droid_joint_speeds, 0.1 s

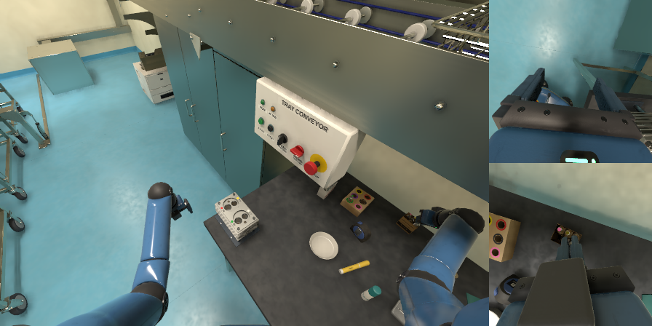R joints 53 33 58 16 -65 -32, 515 -699 92, 47 -20 -86, -41 -91 -1, 7. L joints 8 15 83 3 -90 -152, 559 275 47, 15 -2 -99, 58 -81 11, 94. Torso joints 633. Base. Camera 110 0 859, 68 0 -73, 0 -100 0

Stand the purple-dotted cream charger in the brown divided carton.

[0.01, 0.01, -0.14, 0.02, 0.13, -0.05, 1.00, 0.00, 0.00, 0.00, 0.00, 0.00, 0.00, 0.00, 0.000, 0.000, 0.000, 0.00]
